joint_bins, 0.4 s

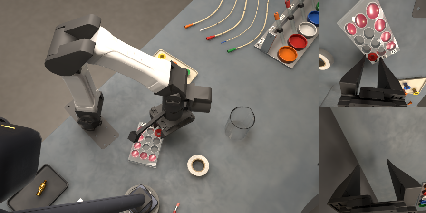R joints 0 25 76 80 89 -1, 397 -296 115, 0 1 -100, -2 100 1, 75. L joints 50 0 126 54 91 37, 181 119 29, 1 1 -100, 22 98 1, 37. Camera -65 -141 909, 31 32 -89, 72 -69 0

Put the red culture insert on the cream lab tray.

128 128 128 128 128 128 255 128 127 129 126 127 128 81
